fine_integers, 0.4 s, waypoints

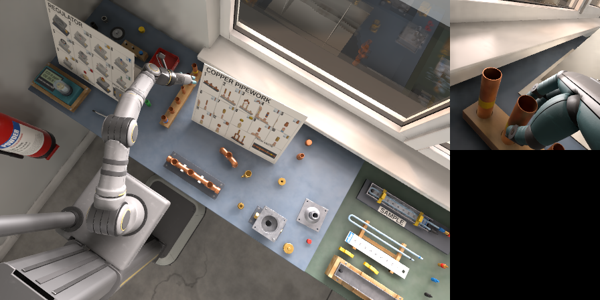R 652 148 68, 40 14 -91, 32 -95 0, 17, tips 13 24 104, 18 53 105, 3 53 105. Base. Camera 278 -262 1176, 17 9 -98, 54 -84 2
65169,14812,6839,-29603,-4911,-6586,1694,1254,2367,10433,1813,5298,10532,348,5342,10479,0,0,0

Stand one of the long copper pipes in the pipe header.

65111,14850,9730,-29604,-4912,-6587,196,1267,2706,10340,1774,4971,10457,356,5259,10486,-1,-5,0
